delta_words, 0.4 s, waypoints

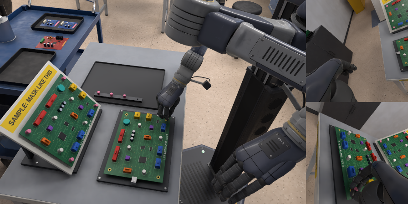R 85 703 633, -4 100 -4, -72 -6 -70, 2, tips 16 38 124, 24 54 125, 5 57 125, -10 43 57, -22 41 51. L 200 443 237, 0 100 0, 94 0 33, 96, tips 15 12 123, 21 -106 124, 4 -106 125, -13 -107 122, -28 -104 102. Base. Camera 751, 3 70 71, 100 -4 0

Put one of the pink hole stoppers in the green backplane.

R down 4 away 1 ccw 9 close 2t501514495i499496498m500492496r500500499l500500500 L right 0
